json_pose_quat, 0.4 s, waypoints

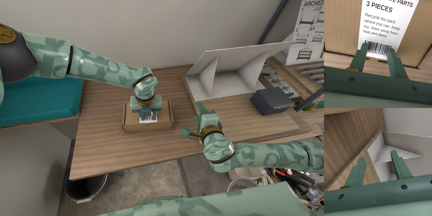R 426 -200 131, 92 -7 -38, 38 -2 92, 50. L 464 0 78, 0 0 -100, -8 -100 0, 40. Base. Head -9 54. Camera 143 -11 587, 58 -9 -81, -15 -99 0
{"right": {"position": [0.426, -0.200, 0.131], "rotation": [0.410, 0.607, 0.568, 0.376], "gripper": 0.050}, "left": {"position": [0.464, 0.000, 0.078], "rotation": [0.001, -0.999, 0.039, -0.001], "gripper": 0.040}, "base": [0.000, 0.000, 0.000], "head": [-0.151, 0.950]}

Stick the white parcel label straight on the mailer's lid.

{"right": {"position": [0.426, -0.201, 0.131], "rotation": [0.411, 0.606, 0.568, 0.377]}, "left": {"position": [0.471, 0.036, 0.132], "rotation": [-0.007, -0.999, 0.039, 0.003], "gripper": 0.052}}
